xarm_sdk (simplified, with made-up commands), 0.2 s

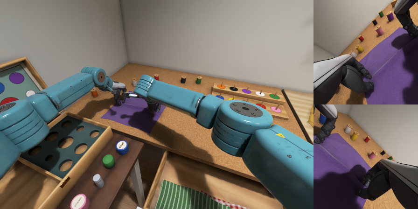R 682 8 815, 0 0 -100, 92 -39 0, 12, tips 15 22 125, 21 47 125, 4 51 125. L 755 180 815, 0 0 -100, -92 38 -1, 21, tips 15 -29 125, 21 -51 125, 4 -79 125. Base. Head 0 40. Camera 200 0 1260, 77 0 -64, 0 -100 0
right.set_servo_cartesian([682.4, 8.5, 815.2, -179.9, -0.3, 67.3])
right.set_gripper_position(109)
right.move_thumb(14.6, 21.5, 124.9)
right.move_index(21.4, 46.9, 124.5)
right.move_middle(4.3, 50.7, 125.4)
left.set_servo_cartesian([754.9, 180.4, 815.1, -179.6, -0.1, -112.6])
left.set_gripper_position(185)
left.move_thumb(15.3, -29.0, 124.6)
left.move_index(21.3, -50.8, 125.4)
left.move_middle(4.0, -79.0, 125.3)
base.move(0.0, 0.0, 0.0)
head.move(0.0, 40.1)

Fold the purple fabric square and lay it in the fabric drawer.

right.set_servo_cartesian([682.9, 7.6, 812.2, -180.0, -0.1, 67.3])
right.set_gripper_position(57)
right.move_thumb(15.2, 28.7, 123.8)
right.move_index(20.8, 44.8, 123.6)
right.move_middle(4.3, 47.1, 125.2)
left.set_servo_cartesian([754.4, 180.7, 812.1, -180.0, -0.2, -112.6])
left.set_gripper_position(147)
left.move_thumb(15.3, -34.5, 124.5)
left.move_index(21.4, -51.1, 125.5)
left.move_middle(4.0, -80.0, 125.5)
base.move(-0.2, 0.0, 0.0)
